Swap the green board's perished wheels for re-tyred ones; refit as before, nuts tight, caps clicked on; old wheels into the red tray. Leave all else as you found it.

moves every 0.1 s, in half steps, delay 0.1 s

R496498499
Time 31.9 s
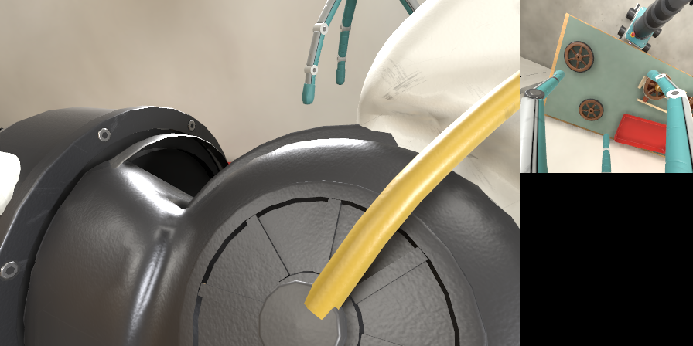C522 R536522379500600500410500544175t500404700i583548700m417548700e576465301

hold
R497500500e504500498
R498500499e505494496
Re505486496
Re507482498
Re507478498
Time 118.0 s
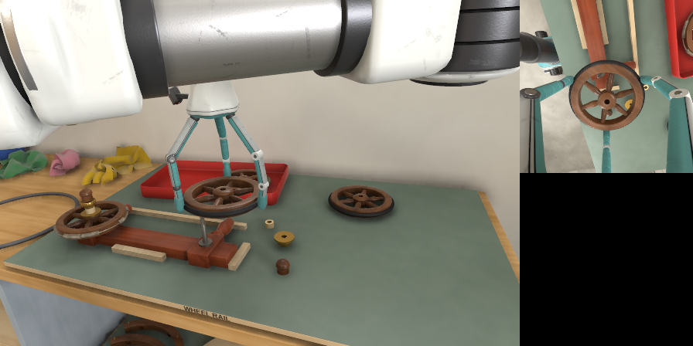C522 R479567388500600499587500549142t500424700i567539700m432539700e535498320

R490502500502500501500
hold
hold
hold
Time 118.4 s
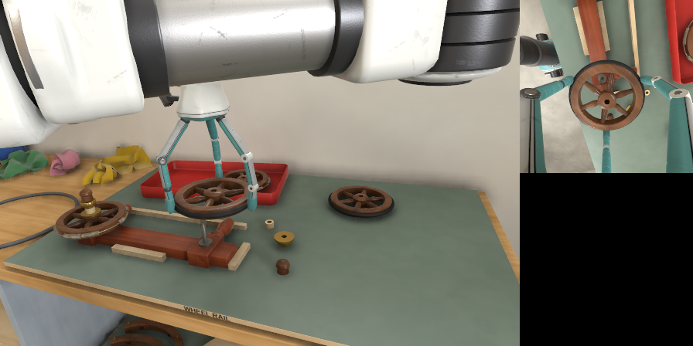C522 R476568389500600500587500549142t500424700i567539700m432539700e535499322

hold
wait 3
R488496499
R478496499
R470496500
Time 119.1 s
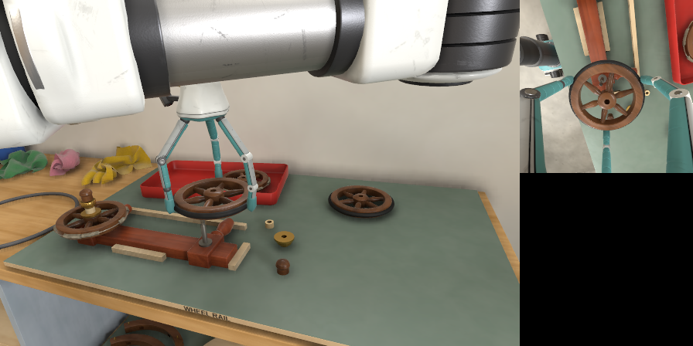C522 R476568389499600500587500549142t500424700i567539700m432539700e535499322

R467500500t500520502i474485502
R470506500
R474516498
R484526498
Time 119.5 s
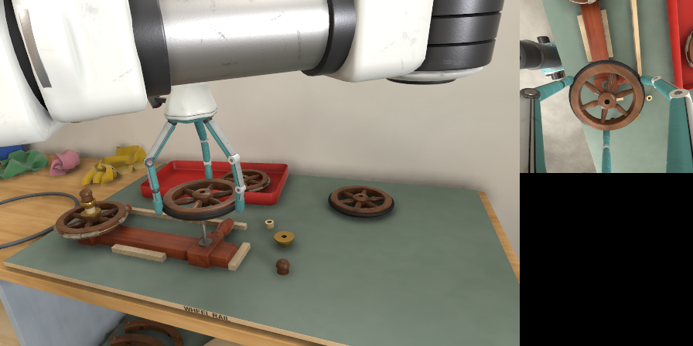C522 R471569389500600500587500549142t500424700i567540700m432539700e533499326

R492534497
R497538498e500514493
R498540499e500514493
R497540500e502510494
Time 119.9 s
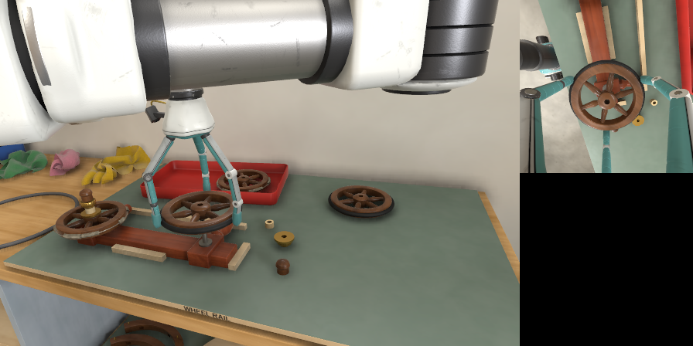C522 R469577389500600500587500549142t500424700i567540700m432540700e533502327

R497542498
R497540500
R497540498
R497534498
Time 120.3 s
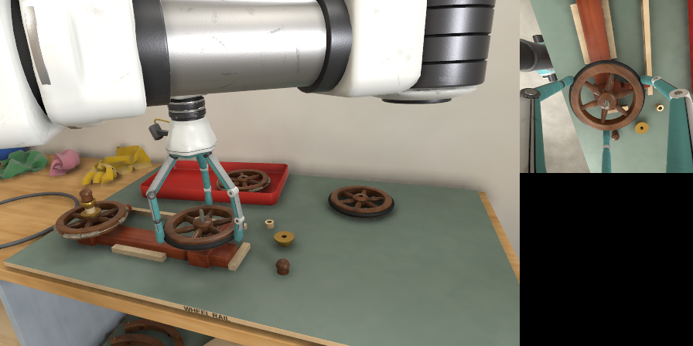C522 R469584389499600500587500549142t500424700i567540700m432540700e533504328

R497526498
R497514500
hold
hold
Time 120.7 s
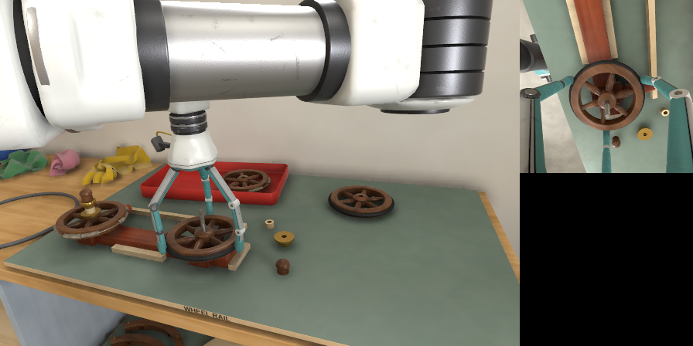C522 R469589389499600500587500549142t500424700i567540700m432540700e533506328

R497498498
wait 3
R498498499500502500500t500510501i487492502m513492502
R498498499500504500500t500499500i500500501m500499500
Ri501501500m499500500
R497496498t500499500i501501500m499501500
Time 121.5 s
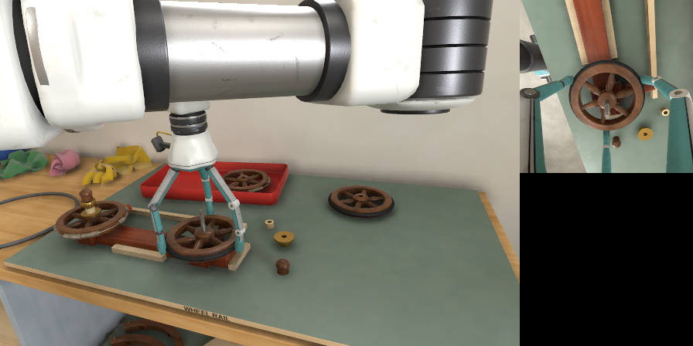C522 R469589389499600500588500548144t500423699i568540700m432540700e533506328

R497480498t500499500i501501500m498501500
R498462499t500498500i502501500m498501500
R497452500t500490500i507504500m493504500
R497456500t500489500i507503500m493504500
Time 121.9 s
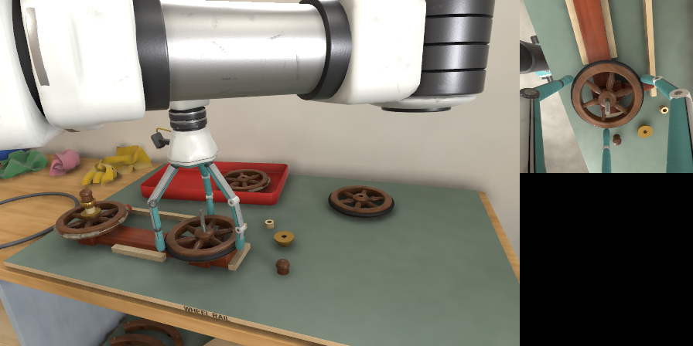C522 R470586389499600500588501547149t500421699i571542700m429541700e533505327

R496470499m496502500
Rt500498500m499500500
hold
R498498499
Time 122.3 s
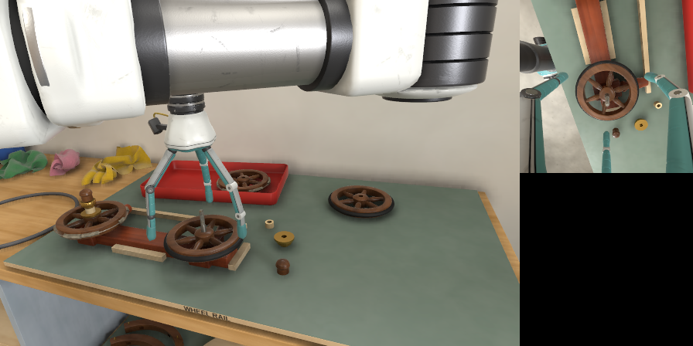C522 R469580389499600500588501547166t500410699i578545700m423545700e533503327

hold
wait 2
R497484500t500506500i496497500m505497500
R497470500t500512500i491495500m510494500
R496454499t500512500i490494500m510494500
